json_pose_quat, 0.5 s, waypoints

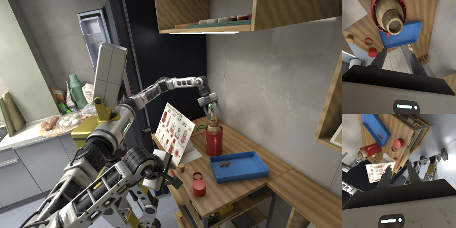R 343 -240 1167, 21 55 -81, -29 -76 -59, 42. L 544 258 1128, 32 -35 -88, 93 -6 36, 62. Base. Camera 453 -672 1630, -16 88 -46, 99 11 -12
{"right": {"position": [0.343, -0.240, 1.167], "rotation": [0.304, -0.936, 0.171, -0.054], "gripper": 0.042}, "left": {"position": [0.544, 0.258, 1.128], "rotation": [0.243, 0.727, 0.642, 0.004], "gripper": 0.062}, "base": [0.000, 0.000, 0.000]}

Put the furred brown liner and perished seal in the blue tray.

{"right": {"position": [0.344, -0.240, 1.167]}, "left": {"position": [0.538, 0.334, 1.131], "rotation": [0.346, 0.595, 0.681, -0.250]}}
